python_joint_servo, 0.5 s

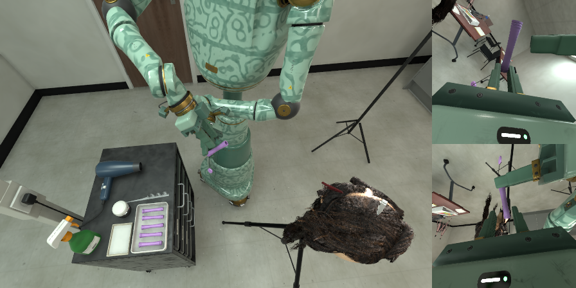R joints 79 -7 -97 70 -96 61 -72, 379 204 1265, -15 53 -83, -84 -52 -18, 34. L joints 19 17 -72 91 -3 -147 23, 390 194 1190, 71 70 -3, 52 -50 69, 16. Torso joints 670. Camera 623 451 1744, -41 -39 -83, -64 76 -4
right.servo_j([1.375, -0.114, -1.694, 1.217, -1.672, 1.062, -1.250])
right.gripper.move(0.034)
left.servo_j([0.324, 0.292, -1.262, 1.593, -0.045, -2.566, 0.394])
left.gripper.move(0.016)
torso.move(0.670)

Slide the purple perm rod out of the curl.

right.servo_j([1.323, -0.175, -1.719, 1.142, -1.686, 1.030, -1.242])
left.gripper.move(0.012)
